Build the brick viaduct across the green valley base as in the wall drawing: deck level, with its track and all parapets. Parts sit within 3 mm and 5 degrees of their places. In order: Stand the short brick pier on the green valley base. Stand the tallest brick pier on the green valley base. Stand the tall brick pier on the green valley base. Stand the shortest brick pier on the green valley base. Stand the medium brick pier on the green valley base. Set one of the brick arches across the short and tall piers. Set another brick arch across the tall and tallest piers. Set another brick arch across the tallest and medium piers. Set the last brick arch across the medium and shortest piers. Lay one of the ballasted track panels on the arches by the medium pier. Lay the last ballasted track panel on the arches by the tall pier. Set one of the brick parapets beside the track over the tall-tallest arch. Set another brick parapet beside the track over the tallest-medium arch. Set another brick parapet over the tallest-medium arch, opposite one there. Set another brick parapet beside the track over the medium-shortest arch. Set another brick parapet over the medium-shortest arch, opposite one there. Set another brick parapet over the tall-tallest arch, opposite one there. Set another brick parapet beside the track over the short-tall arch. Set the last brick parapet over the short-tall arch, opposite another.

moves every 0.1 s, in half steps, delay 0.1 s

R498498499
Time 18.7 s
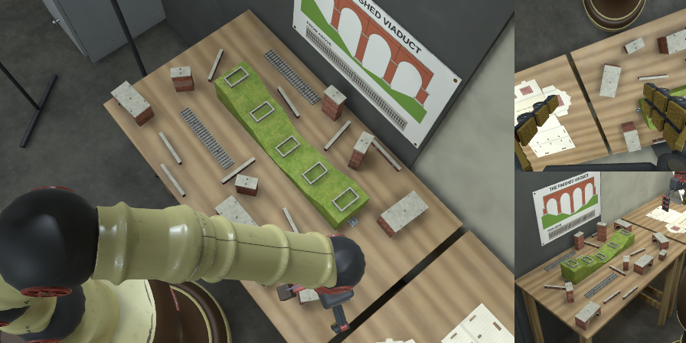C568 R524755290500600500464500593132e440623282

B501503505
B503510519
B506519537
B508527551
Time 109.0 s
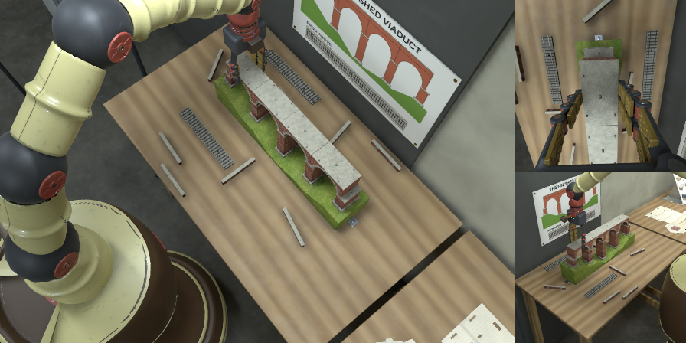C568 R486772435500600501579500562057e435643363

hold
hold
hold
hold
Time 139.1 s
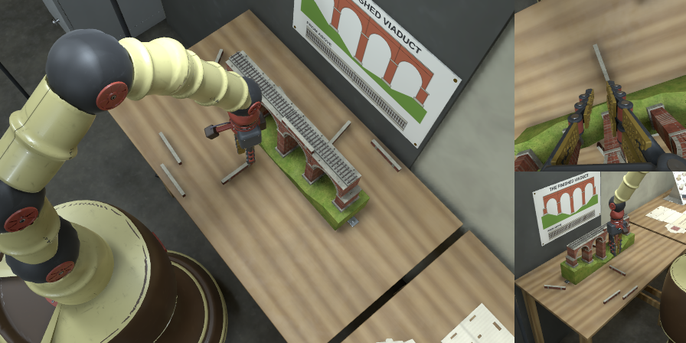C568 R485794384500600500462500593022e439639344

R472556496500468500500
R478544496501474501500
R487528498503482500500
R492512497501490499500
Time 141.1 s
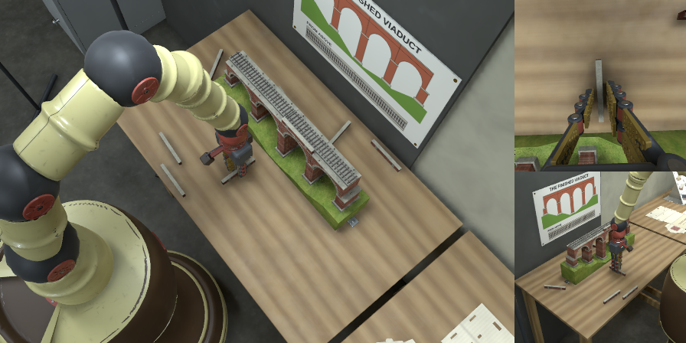C568 R478815384500600500438500579022e445652353

hold
hold
hold
hold
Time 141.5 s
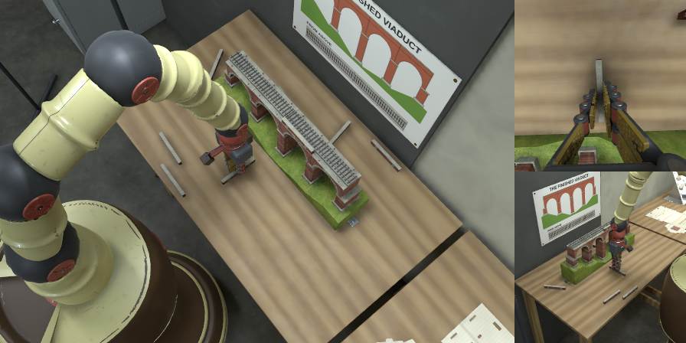C568 R478815384500600500438500579010e445652353

hold
hold
R500494497
R501478499500498500500
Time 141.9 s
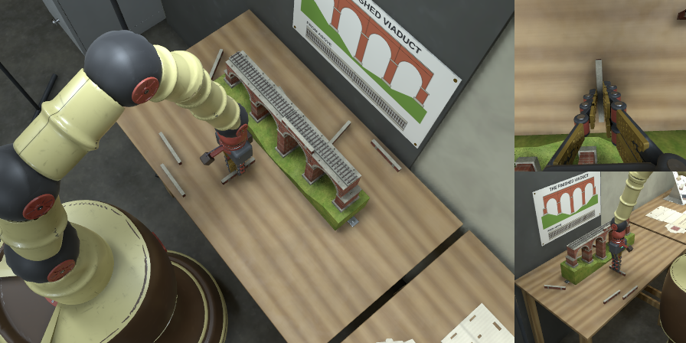C568 R478815384500600500438500579009e445652353

R504458502500494500500
R508432506500488500500
R512412510500482500500
R516398515501476501500
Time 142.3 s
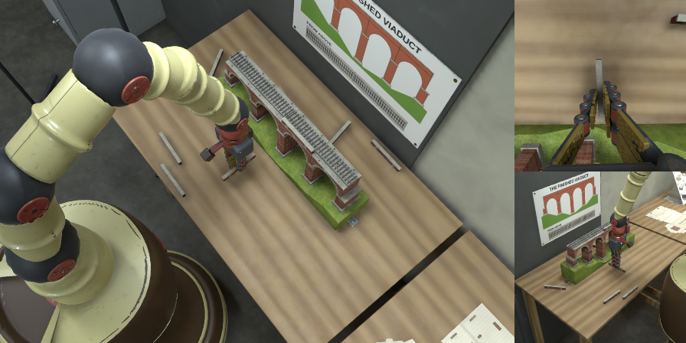C568 R479807385501600500435501576009e442646350

R519394518501472501500
R520392519499470501500
R520392519499470501500
R520392519499470501500
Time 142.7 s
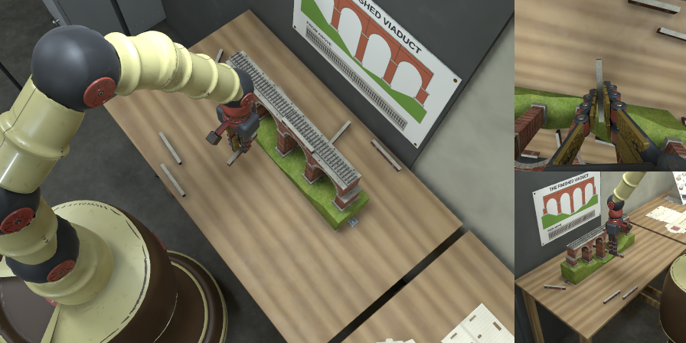C568 R483785389501600501421500561009e434635342

R520396519500470500500
R522410521500468500500
R523428522500466500500
R526452522499466501500
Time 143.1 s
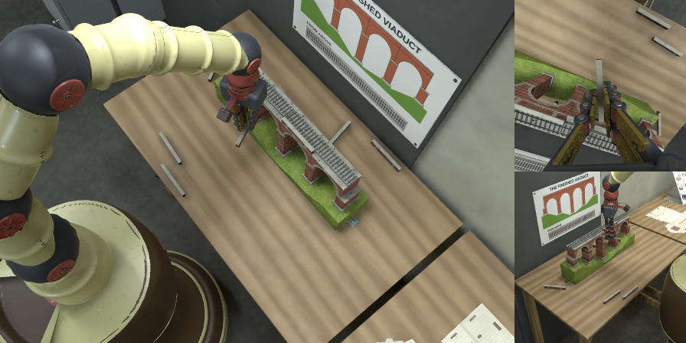C568 R487764393501600501409500541009e428628337

R527472524500464500500
R526486525500462500500
R524490524500462500500
R524492524501462499500
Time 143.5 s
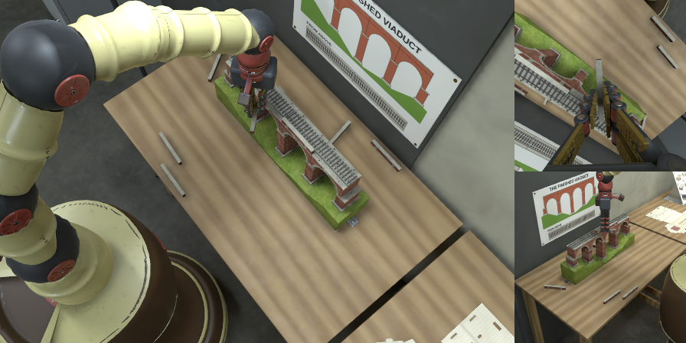C568 R492757399500600500401500515009e430628339

R524492524501462499500
R526492522501462499500
R526494522500464500500
R524494524500464500500
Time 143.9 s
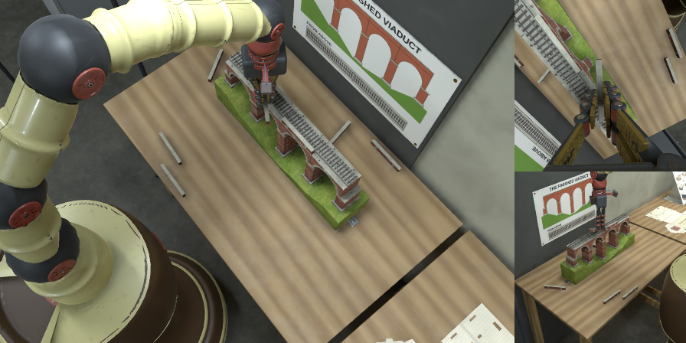C568 R498756405501600500401501486009e433631343

R526496525501462499500
R524498524501462499500
R524500521501464499500
R523506520501466499500
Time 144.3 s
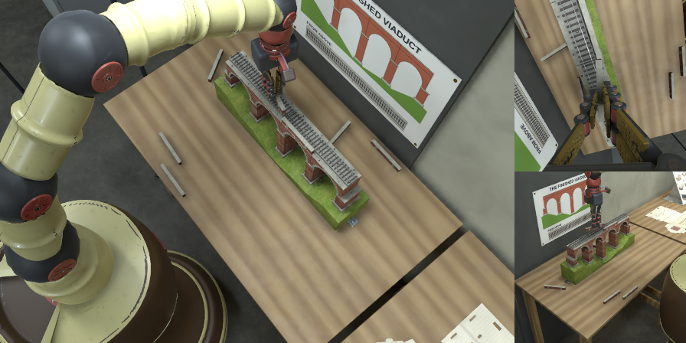C568 R503756411500600500409500459009e438634347

R519514518500470500500
R514518512500480500500
R508516506501488499500
R503510500
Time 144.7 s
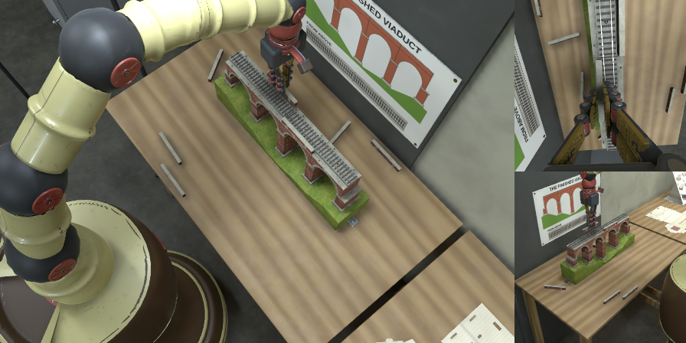C568 R508759416500600500420500440009e442638351

hold
R499496496
hold
hold
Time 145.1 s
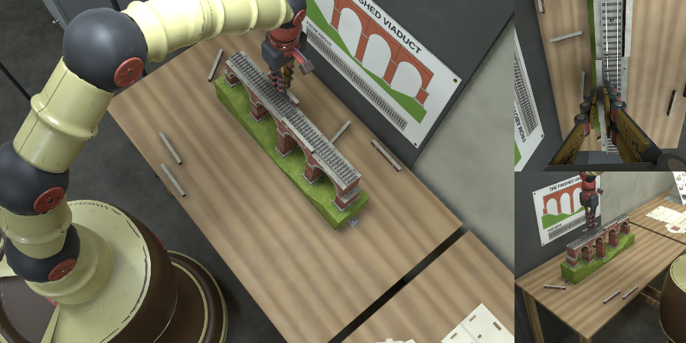C568 R508760416501600501421501439009e442639352

hold
R500506497
R497512497
R497514497
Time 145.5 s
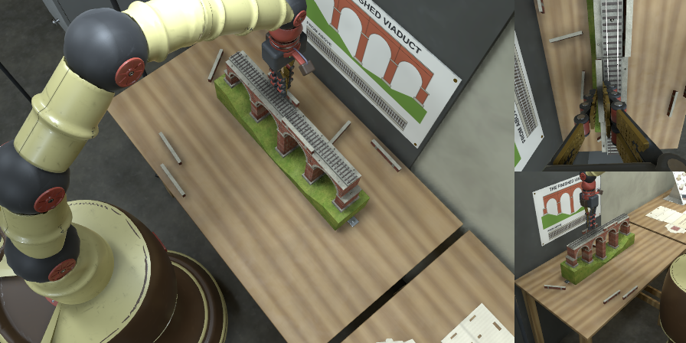C568 R508762416501600500421501439009e442639352

R500508497500498500500
R500506497
R500504497
hold
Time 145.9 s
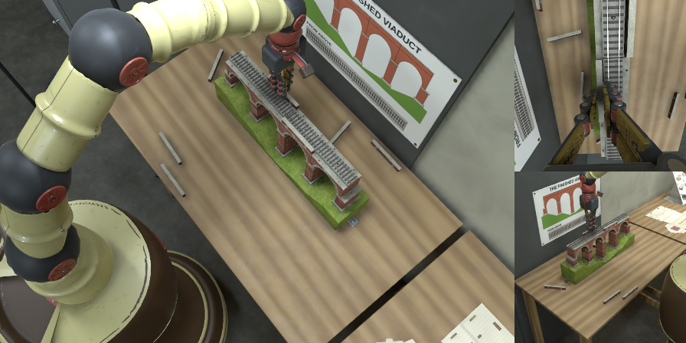C568 R508764416501600500422501438009e443640353

R499500496
hold
hold
hold
R500498497500500500510
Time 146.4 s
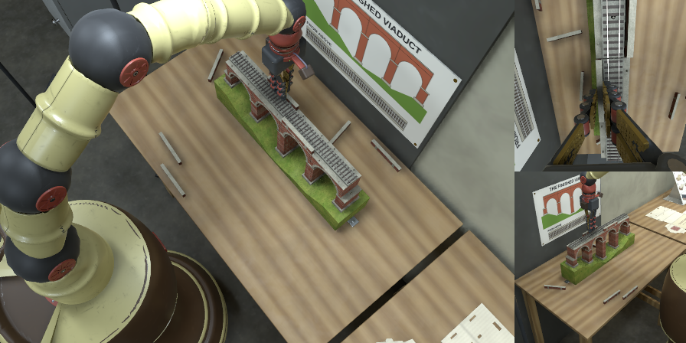C568 R508765416501600500421501438009e443640353

R500498497500500500508
hold
hold
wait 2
R497496497
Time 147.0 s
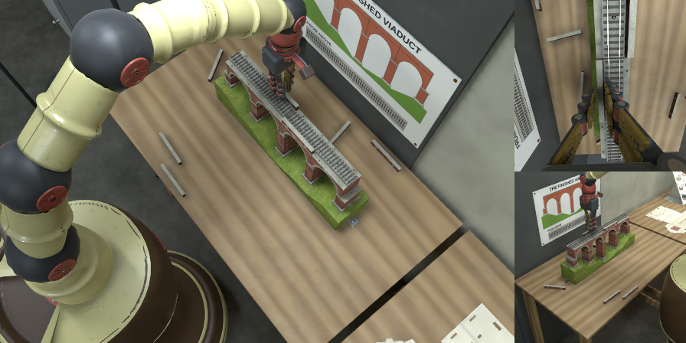C568 R508765416501600500421501438017e444641353

R493484495
R488472492500500500505
R471464483
R450470472
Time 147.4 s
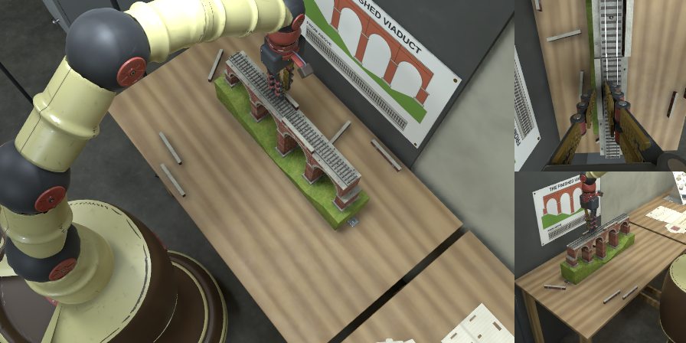C568 R507763416501600500421501438017e442639352

R431486463500502500500
R420508457
R417528456
R420542459
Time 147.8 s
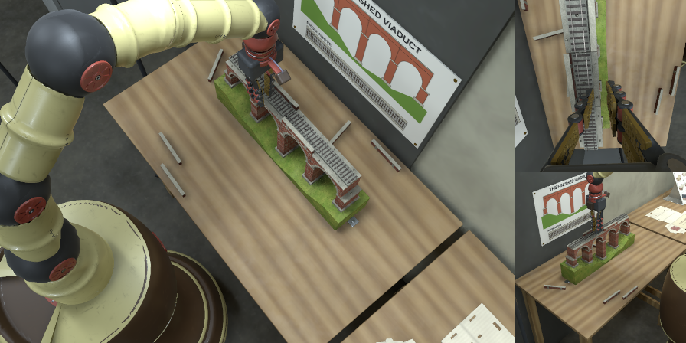C568 R493760408501600500421501439022e433632345

R423552459500502503500
R425556460
R425556460
R424556461
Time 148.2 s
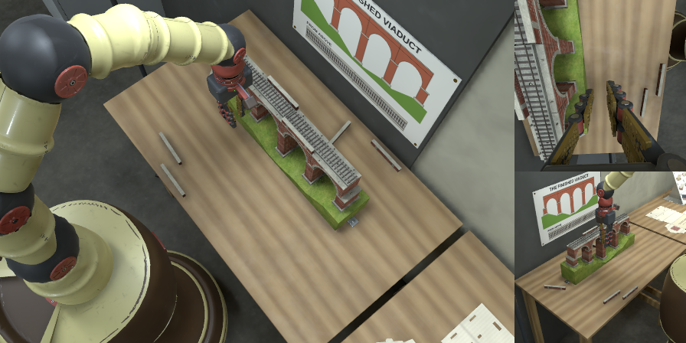C568 R476772400501600500420501439022e426630342

R424558461
R425558460500502500500
R425558460
R425558460
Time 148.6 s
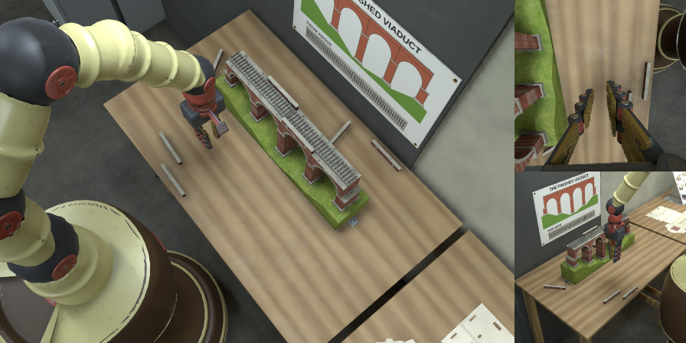C568 R460785392501600500420501440022e422632343

R424556461
R425556462
R428554463
R434550463501502501500
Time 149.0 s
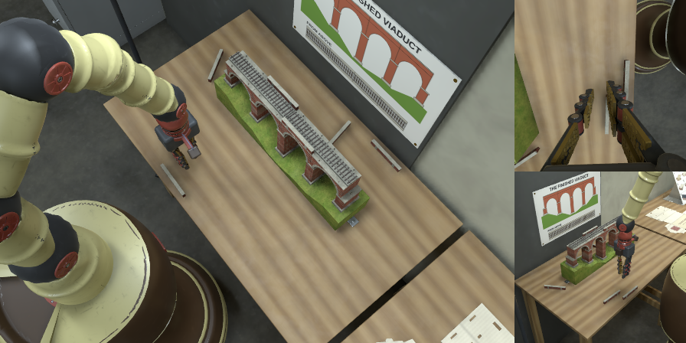C568 R444799384501600500420501440022e419635346

R449538471
R464526478
R482512489
hold
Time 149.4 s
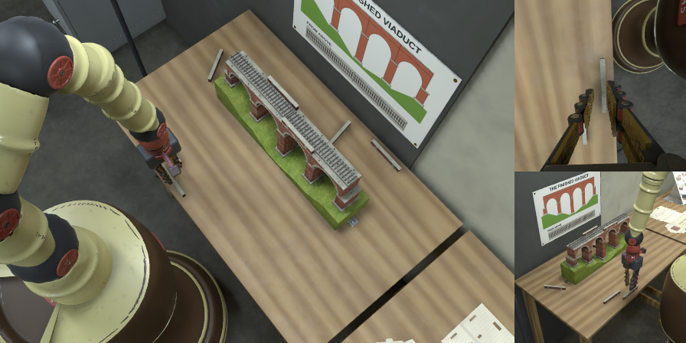C568 R433808378501600501419501441022e417639350

hold
hold
R500506497
R500516497
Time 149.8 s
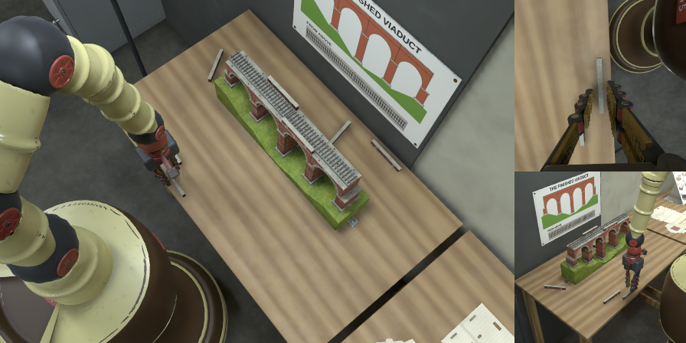C568 R432809378501600501419501441022e417640350

R500522497
R500522500
R499518499
R500512497
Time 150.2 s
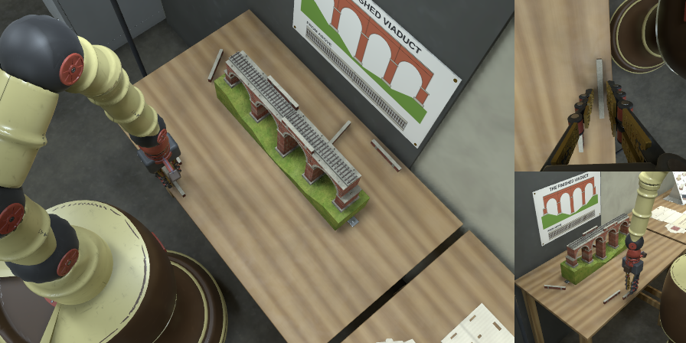C568 R432813378500600500419501441022e420644354

R500504497
hold
hold
R500496497500500500478
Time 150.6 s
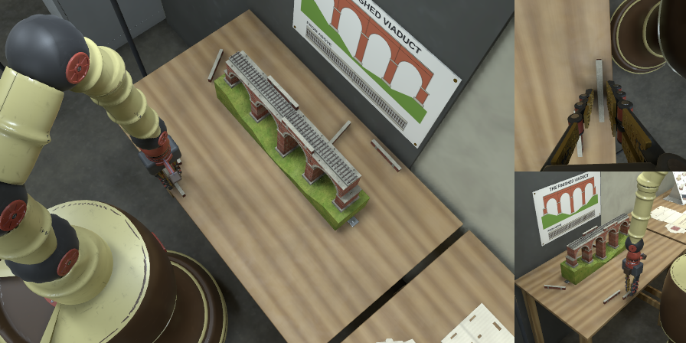C568 R432815378500600501419501441022e420645355

hold
hold
hold
hold
hold
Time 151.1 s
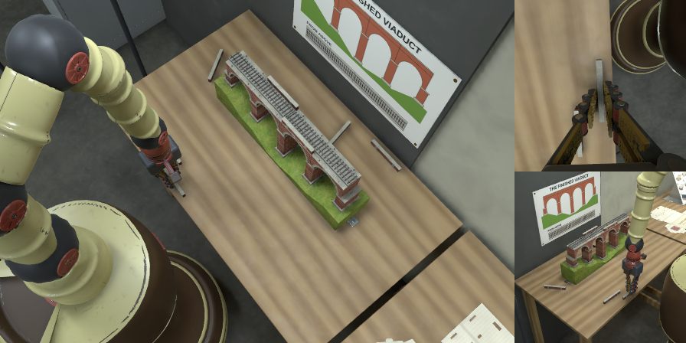C568 R432815378500600500419501441010e420645355

R499498499
hold
R500494497
R504482499
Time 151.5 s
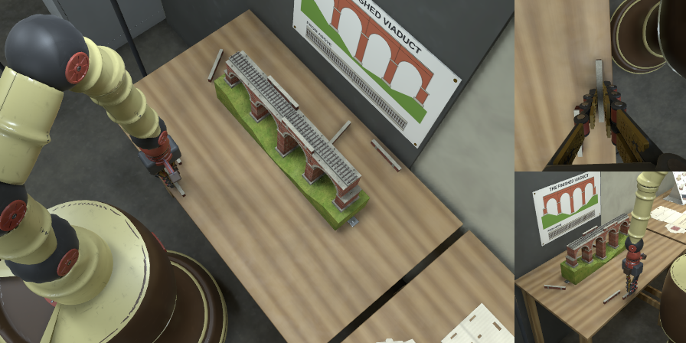C568 R432815378500600500419501441009e420645355

R510464502
R521446508
R536434513
R554432524500498500500
